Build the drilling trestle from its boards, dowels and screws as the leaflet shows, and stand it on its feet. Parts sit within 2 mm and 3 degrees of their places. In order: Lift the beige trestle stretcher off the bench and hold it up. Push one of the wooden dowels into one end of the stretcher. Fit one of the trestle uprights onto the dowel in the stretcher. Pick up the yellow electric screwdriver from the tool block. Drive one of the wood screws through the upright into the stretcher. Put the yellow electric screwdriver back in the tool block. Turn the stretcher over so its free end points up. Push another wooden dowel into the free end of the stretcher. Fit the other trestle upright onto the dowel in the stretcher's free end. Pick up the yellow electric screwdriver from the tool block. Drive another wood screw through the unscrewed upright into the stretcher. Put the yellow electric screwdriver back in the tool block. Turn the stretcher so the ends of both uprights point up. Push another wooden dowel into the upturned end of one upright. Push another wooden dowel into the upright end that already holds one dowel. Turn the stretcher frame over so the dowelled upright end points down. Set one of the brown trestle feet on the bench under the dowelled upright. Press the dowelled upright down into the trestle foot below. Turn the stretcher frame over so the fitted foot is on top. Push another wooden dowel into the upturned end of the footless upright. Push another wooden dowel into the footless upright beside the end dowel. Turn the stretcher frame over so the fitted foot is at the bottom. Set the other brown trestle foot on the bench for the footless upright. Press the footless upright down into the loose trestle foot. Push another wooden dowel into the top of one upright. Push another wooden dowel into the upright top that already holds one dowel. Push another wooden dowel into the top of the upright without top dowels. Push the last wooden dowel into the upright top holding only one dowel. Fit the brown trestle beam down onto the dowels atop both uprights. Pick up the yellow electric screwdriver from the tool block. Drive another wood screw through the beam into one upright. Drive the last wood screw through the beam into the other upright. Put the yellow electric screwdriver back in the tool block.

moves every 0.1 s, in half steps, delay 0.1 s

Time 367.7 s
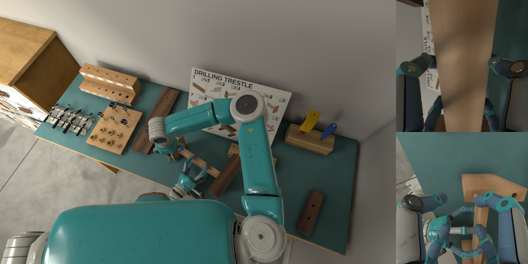C564 R457717332499600505599500515057t500465623i531500622m500535623r465500623e526641330 L486738325560498580558570458078t500548623i544500623m500457622r451500622e394729243

R504540490i515500506 Li440496463m505557461r556495471
R504542490 Li440496463m505557461r556495471
Ri516500506 Li440496463m505557461r556495471
Ri516500506 Li440496463m505557461r556495471
Ri517500506 Li440496463m505557461r556495471
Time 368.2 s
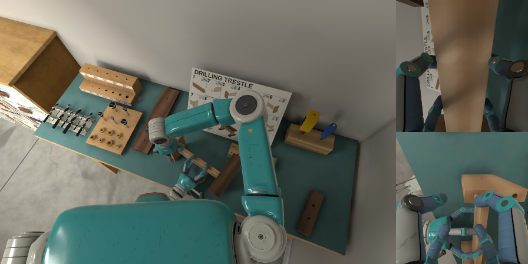C564 R457718332499600506599500515057t500465623i531500621m500535623r465500623e526641330 L486738325560498580558570458078t500548623i544500623m500457622r451500622e394729243

Li440496463m505557461r556495471
Ri513500506m500499500r501500500 Li440496463m505557461r556495471
R505524491t500508501i496500504m500491500r509500500 Li440496463m505557461r556495471
R505498491t500511501i492500503m500488500r512500500 Li440496463m505557461r556495471
R503486494t500511500i490500502m500488500r512500500 Lt500456484i440496463m505557461r556495471
R501486496t500513500i486500500m500488500r512500500 Li440496463m505557461r556495471
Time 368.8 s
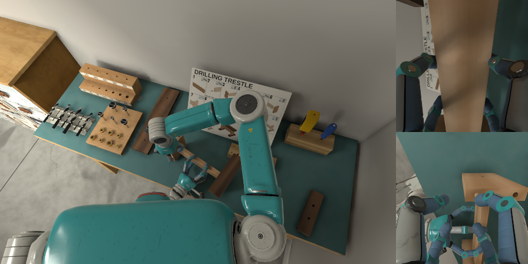C564 R457717331500600503599500516041t500472624i530500624m500527623r473500623e526640330 L487738326560498580558570458078t500548623i544500623m500457622r451500622e395729243

R501478496t500507498i490500496m500491497r509500497 Li440496463m505557461r556495471
R500470497t500521489i471500483m500471483r529500483 Li440496463m505557461r556495471
R517470508t500504499i494500498m500495498r505500498 Li440496463m505557461r556495471
R545478525500496500500t500515492i478500488m500479488r521500488 Li440496463m505557461r556495471
